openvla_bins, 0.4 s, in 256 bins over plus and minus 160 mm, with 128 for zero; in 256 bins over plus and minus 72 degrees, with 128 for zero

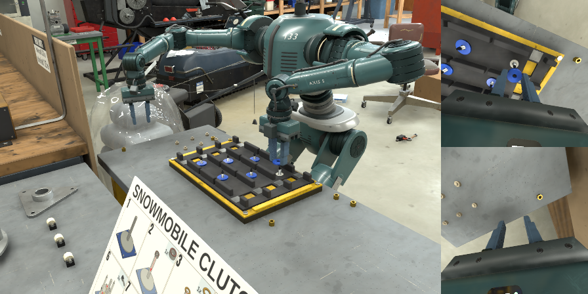R -285 -98 1465, 5 92 40, -95 16 -27, 39. L 165 33 1157, 4 92 40, 64 28 -72, 30. Base. Camera 585, -5 -91 -40

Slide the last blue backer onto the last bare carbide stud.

128 128 128 128 128 128 91 131 127 133 128 128 128 0 128 128 128
